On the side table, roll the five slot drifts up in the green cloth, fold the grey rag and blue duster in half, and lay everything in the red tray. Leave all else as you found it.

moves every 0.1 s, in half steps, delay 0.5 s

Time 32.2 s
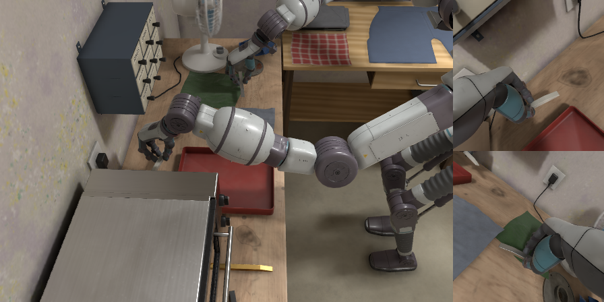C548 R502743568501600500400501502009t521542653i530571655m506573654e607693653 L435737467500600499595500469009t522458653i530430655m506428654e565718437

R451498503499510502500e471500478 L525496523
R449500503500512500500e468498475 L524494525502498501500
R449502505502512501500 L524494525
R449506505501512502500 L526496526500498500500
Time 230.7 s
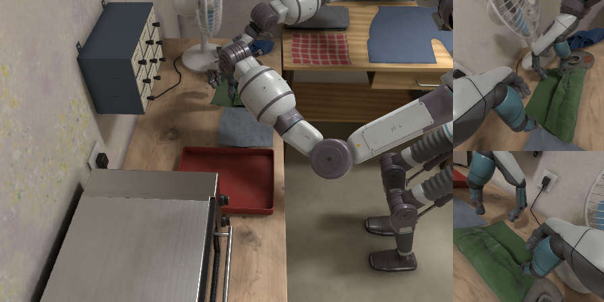C548 R494748586492599485402489484036t521529653i530586655m506586654e622697660 L486740553502600506560503420063t521484653i530400655m506401654e566721442

R524474482507514496500t500490500i500509500m500509500
R536484475510518494500
R542492468510518492500
R542498466511518491500t500499500
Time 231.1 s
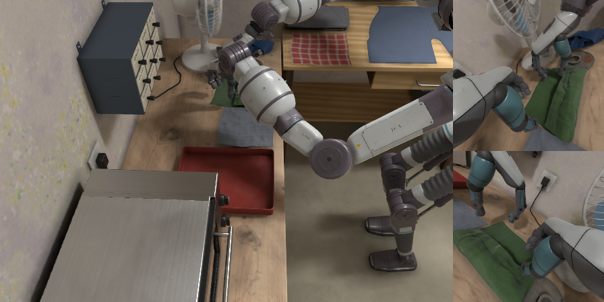C548 R495746586492599486401490486040t521528653i530588655m505588654e621696660 L486740553502600506560503420063t521484653i530400655m506401654e566721442

R542504466511518491500e479504486
R540510467508516492500
R527520478506510493500
R513528489
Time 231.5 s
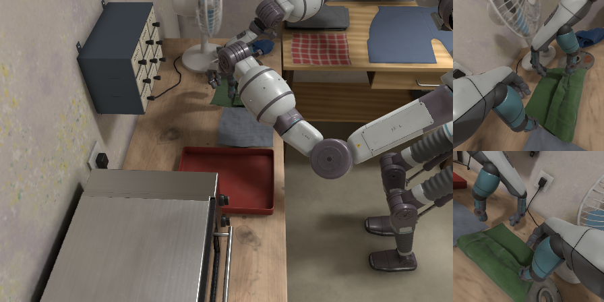C548 R499742582493599491400493495060t521518653i530598655m505598655e620696660 L486740553502600506560503420063t521484653i530400655m506401654e566721442

R505528497
R502522499
R501512498
hold
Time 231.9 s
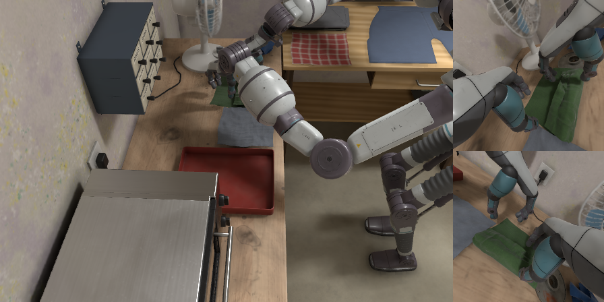C548 R509743575499600499400499508062t521517653i530599655m505599655e617698657 L486740553502600506560503420063t521484653i530400655m506401654e566721442

R500500500
hold
hold
R500502500
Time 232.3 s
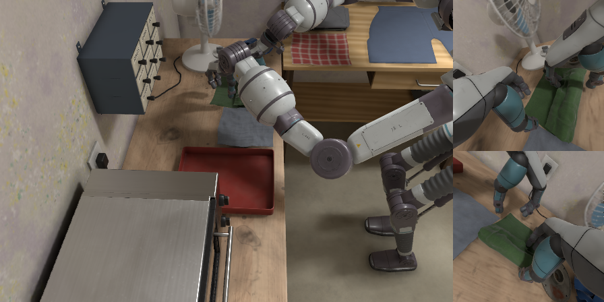C548 R510748575500600500400500509062t521517653i530599655m505599655e617700656 L486740553502600506560503420063t521484653i530400655m506401654e566721442

R500506500
R500510500
R500510500
R500510500
R500510500
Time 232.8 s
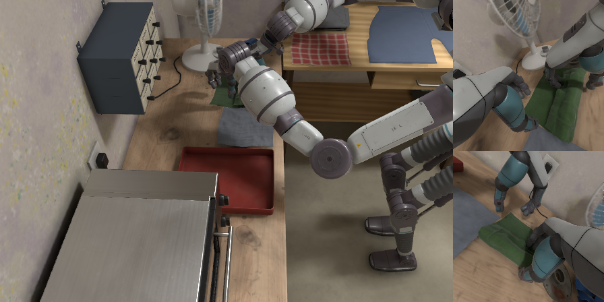C548 R510748575500600500400500509062t521517653i530599655m505599655e617700656 L486740553502600506560503420063t521484653i530400655m506401654e566721442

R500510500
R500512500
R502512501i500499499
R502510501
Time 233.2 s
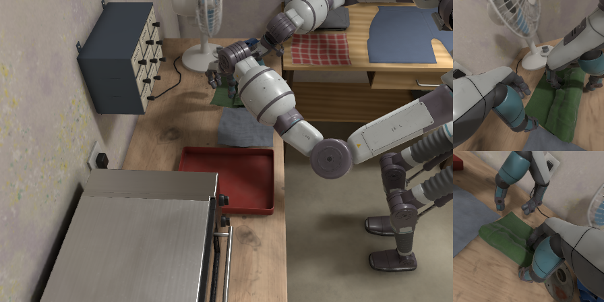C548 R510750574500600500400500509062t521517653i530599655m505599655e617701656 L486740553502600506560503420063t521484653i530400655m506401654e566721442

R500500500
hold
Ri500498500
hold
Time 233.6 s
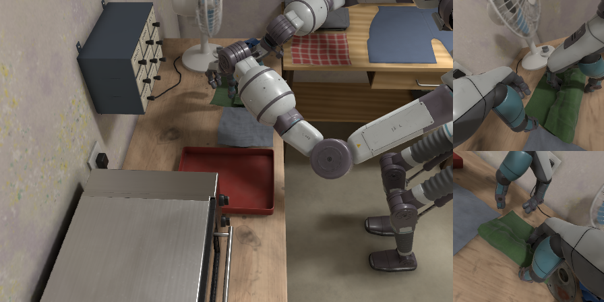C548 R510752574500600500400500509062t521517653i530600655m505599654e618702656 L486740553502600506560503420063t521484653i530400655m506401654e566721442

hold
Rm500501500
Rt500501500m500499500
Rt500504500i500496501m500496500
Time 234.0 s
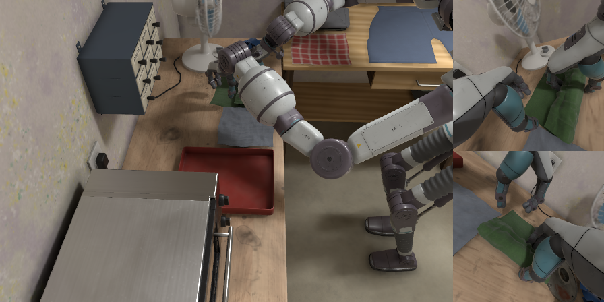C548 R510752574500600500400500509062t521517653i530599654m505599654e618702656 L486740553502600506560503420063t521484653i530400655m506401654e566721442

Rt500505500i500495500m500495500
Rt500505500i500495500m500495500
Rt500504500i500495500m500495500
Rt500504500i500495500m500496500
Rt500505500
Ri500499500
Rt500505499i500497499
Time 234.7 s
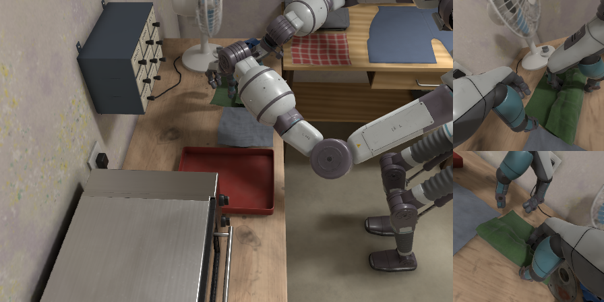C548 R510752574500600500400500509054t521520653i530596655m506594654e618702656 L486740553502600506560503420063t521484653i530400655m506401654e566721442

Rt501511498i500493499m500496499
Rt501516497i500489498m500494498
hold
R498500499
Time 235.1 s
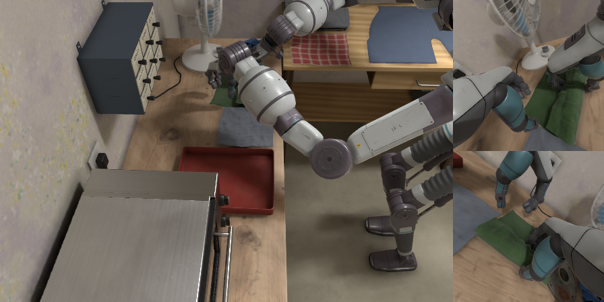C548 R510752574500600500400500509053t521520654i530596655m505592655e618702656 L486740553502600506560503420063t521484653i530400655m506401654e566721442

Rm501495499
hold
hold
Rm500495499
hold
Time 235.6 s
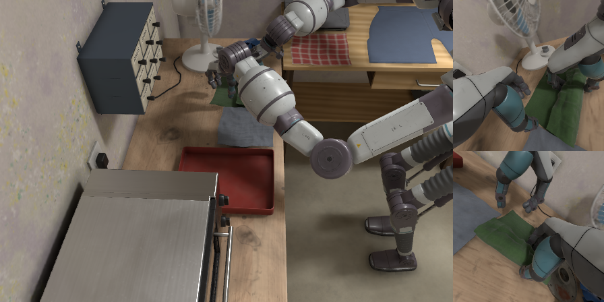C548 R510752574500600500400500509051t521521653i530594654m505591654e618702656 L486740553502600506560503420063t521484653i530400655m506401654e566721442

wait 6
Lt500497500i500502500m500502500
Rt501509499i500495500m500499500 Lt500495500i500505500m500505500
Rt500499500i500502500m500506500 Lt500495500i500505500
Rt500494500i500506500m500509500 Lt500499500i500501500m500501500
Rt500493500i499506500m500509500 Lt500495500i500503500m500501500
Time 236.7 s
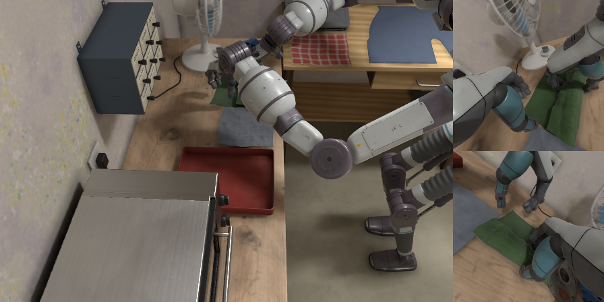C548 R510752574500600500400500509051t521521653i530594654m506591654e618702656 L486740553502600506560503420062t521483653i530401655m506401654e566721442

Rm500504500 Lt500499500i500502500m500501500
Rt500498500 Lt500498500
Lt500501500
hold
hold
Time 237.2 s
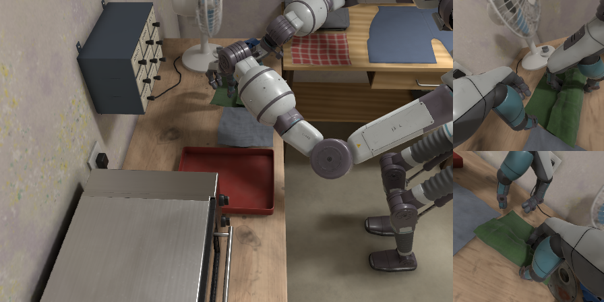C548 R510752574500600500400500509062t521517653i530599654m506600654e617702656 L486740553502600506560503420054t522479653i530405655m506405654e566721442

R499498502
R498494501 L498500501500504500500
R498490501 L496500501500508500500
R499484504499498502500 L495500503499512502500
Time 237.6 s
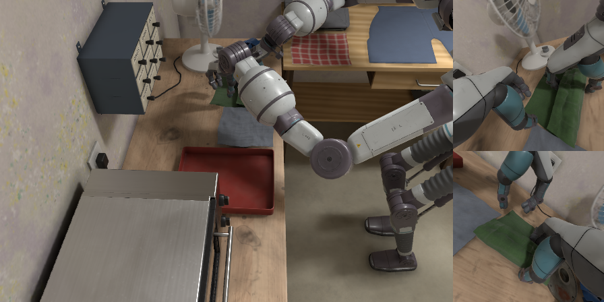C548 R510752574500600500400500509065t521515653i529601655m506601654e617702656 L486740553502600506560503420052t522478653i530407655m506406654e566721442

R500478506 L493500502499514502500
R504470509499496504500 L491500504498518501500
R505466512496492505500 L488500505498524501500
R509464519495490505500 L488502507497528503500
R515468527495488505500 L487502509497530503500
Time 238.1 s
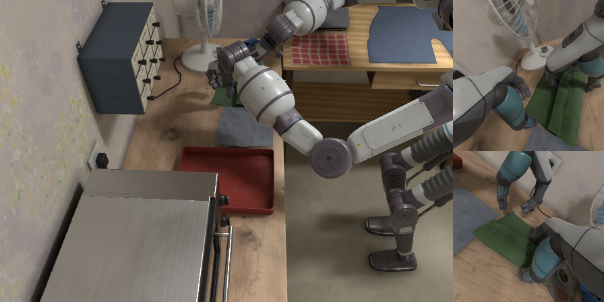C548 R509751575500600500400500509065t521515653i529601655m506601654e618701656 L485740553502600505557503418052t522478653i530407655m506406654e565720443

R523476531493484504500 L488502513498530501500
R525486538493482504500 L489502516499530502500
R526492540493480504500 L492504523499532502500
R528494541493480504500 L494508529500532500500
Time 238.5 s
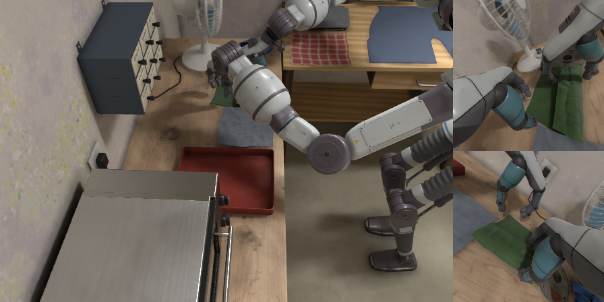C548 R510744577497600498400497504065t521515653i529601655m506601654e621697660 L483740554501600504544503410052t522478653i530407655m506406654e562717446

R528496541493482504500 L493508533500530500500
R528496541493482504500 L495510532500530500500
R528496541493482504500 L498514531500530500500
R527494538493482502500 L498516529500526500500
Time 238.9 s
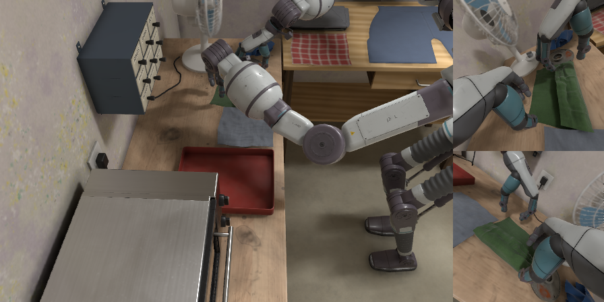C548 R514740583494600494400494495065t521515653i529601655m506601654e629693665 L481740557500600502525502403052t522478653i530407655m506406654e560713450

R524496533493484502500 L499524525500518500500
R519496528495488503500 L499528518500510500500
R513498520496492501500 L499526510500506500500
R509498513498494501500 L500516506
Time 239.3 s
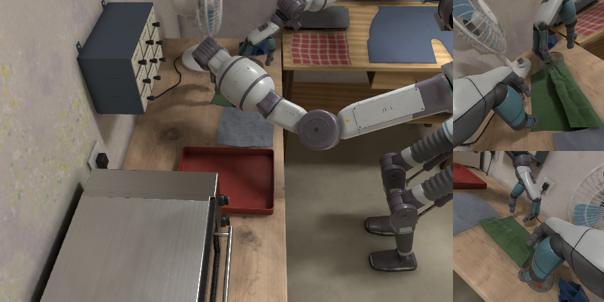C548 R521739592492599488403489479065t521515653i529601655m506601654e645683673 L480743564500600502499502400052t522478653i530407655m506406654e557706463

L499508502
R501500502
hold
hold
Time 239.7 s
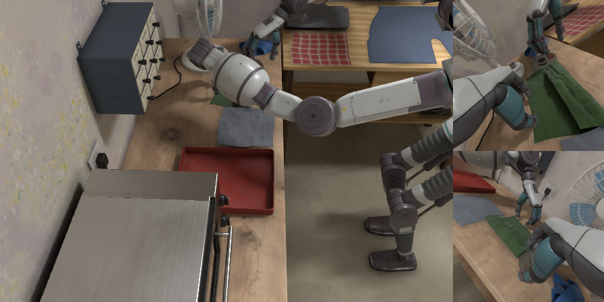C548 R525738598491598484406486470065t521515653i529601655m506601654e652677676 L480748569501600502487502401052t522478653i530407655m506406654e557705471

L500500500500502500500
L502504501499506502500
L504506499499508502500
L504508499500506500500
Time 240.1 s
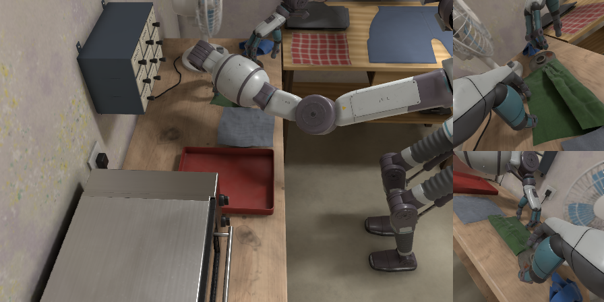C548 R526737599491598483406485468065t521515653i529601655m506601654e653676676 L480750569501600502486502401052t522478653i530407655m506406654e557705471

L502506499500504500500
L502506501
L502506501500502500500
L500508500
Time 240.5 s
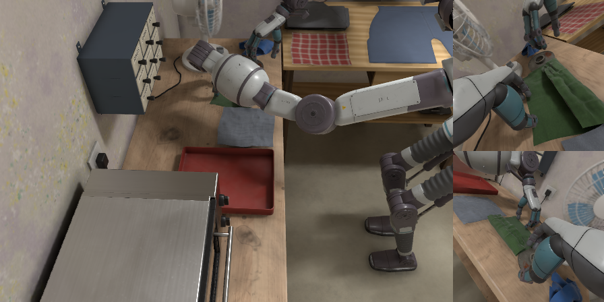C548 R526738599491598483406486468065t521515653i529601655m506601654e653676676 L480750569500600502483502402052t522478653i530407655m506406654e557705471

L500508500
L500508500
L500506500
L500506500
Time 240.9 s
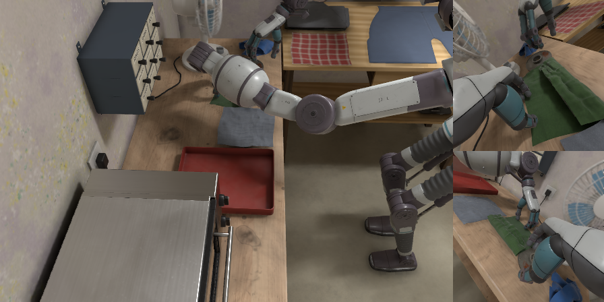C548 R526738599491598483406486468065t521515653i529601655m506601654e653676676 L481752569500600502481502402052t522478653i530407655m506406654e557705472

L500508500
L500500500
hold
hold
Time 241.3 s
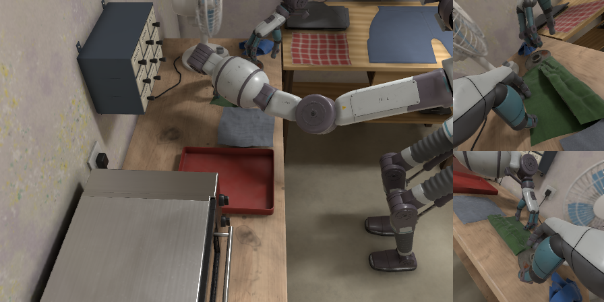C548 R526737599491598483406486468065t521515653i529601655m506601654e653676676 L481753569500600502481502402052t522478653i530407655m506406654e558705472

hold
hold
hold
hold
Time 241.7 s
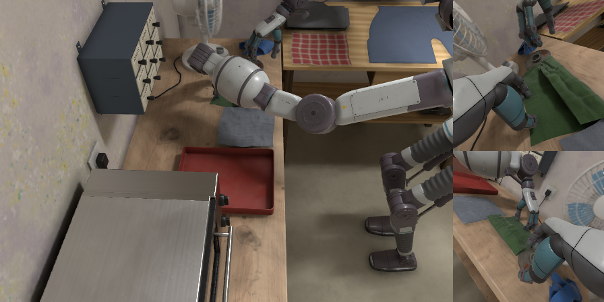C548 R526738599491598483406486468065t521515653i529601655m506601654e653677676 L481753569500600501480501402052t521478653i530407655m506406654e558705472

L500504500
L500506500
L500508500t499499500
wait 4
Lt500498500i500502500m500502500
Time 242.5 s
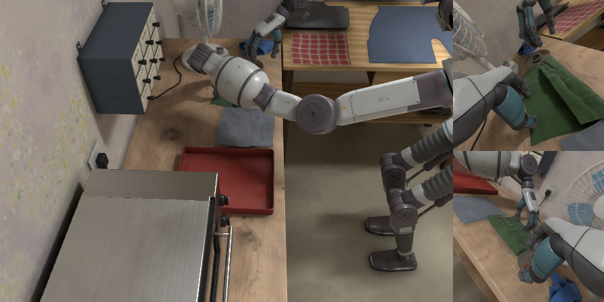C548 R526737599491598483406485468065t521515653i529601655m506601654e653676676 L481753569500600502481501402052t522478653i530407655m506406654e558705473

Lt500495500i500505500m500505500
Li500505500
Li500505500m500505500
Lt500495500i500505500m500505500
Lt500495500i500505500m500505500
L499506502t500494500i500505500m500505500
Lt500494500i500505500m500505500
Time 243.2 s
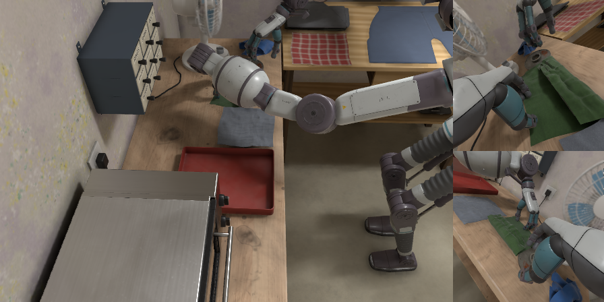C548 R526737599491598483406486468065t521515653i529601655m506601654e653676676 L481753569500600501481501402048t521477653i530410655m506409654e558705473

Lt500493500i500505500m500505500
L499508502t500493499i500506500m500505500
Lt500492499i500506500m500505500
Lt500492499i500506500m500505500
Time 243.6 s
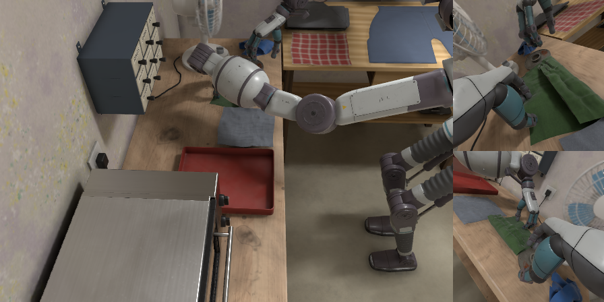C548 R526737599491598483406485468065t521515653i529601655m506601654e653676676 L481753569500600501481501402040t522476654i530416655m506415654e558705473

L501506502i500506500m500505500
Lt500494500i500506500m500505500
Lt500495500i500506500m500505500
L498508499t500495500i500507499m500505500
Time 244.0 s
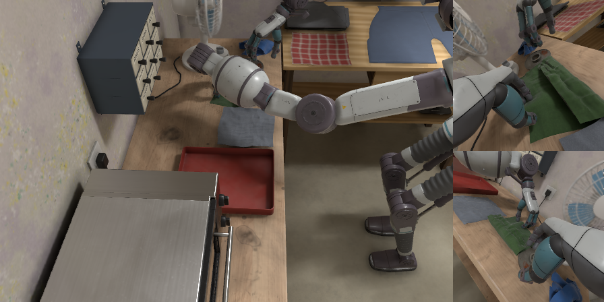C548 R526737599491598483406485468065t521515653i529601655m506601654e653676676 L481753569500600501481501402030t522472654i530422655m506422654e558705473

Lt500494500i500507499m500505500
L499508502t499493500i500506500m500505500
Lt499493500i500505500m500505500
Lt499491499m500505500
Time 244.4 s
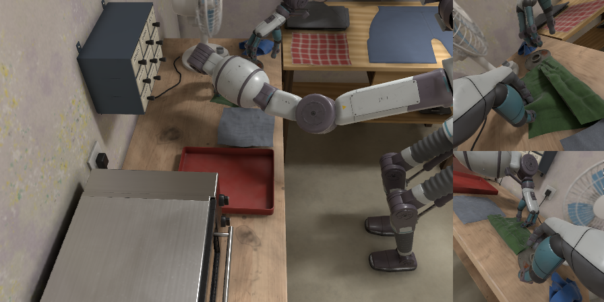C548 R526737599491598483406486468065t521515653i529601655m506601654e653676676 L481753569500600501480501402018t522466653i530429655m506428654e558705472

L499508502t499490499m500505500
Lt500490499
L499506502t500491499
Lt500490499
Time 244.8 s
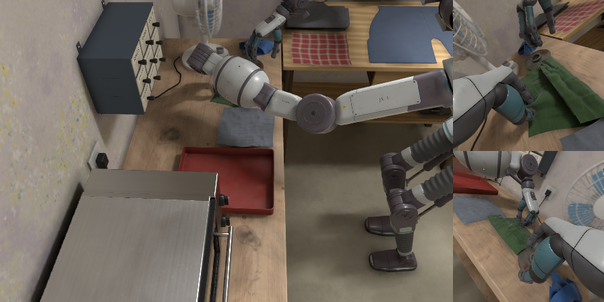C548 R526737599491598483406485468065t521515653i529601655m506601654e653676676 L481753569500600501481501402008t522463654i530436655m506434655e558705473

Lt500490497i500504498m500502499
Lt501482494i499510496m500504498
L501508502t502473490i499516493m501507496
Lt503470489i499516493
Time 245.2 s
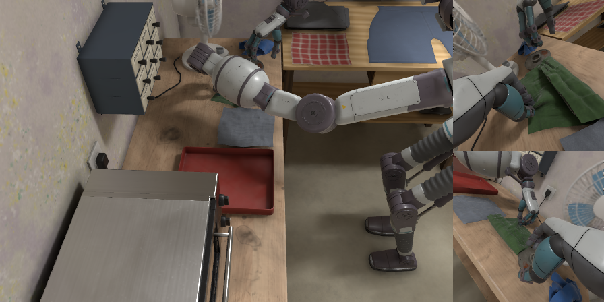C548 R526737599491598483406485468065t521515653i529601655m506601654e653676676 L481753569500600501481501402000t522457655i530439654m506439655e558705473

hold
hold
hold
hold
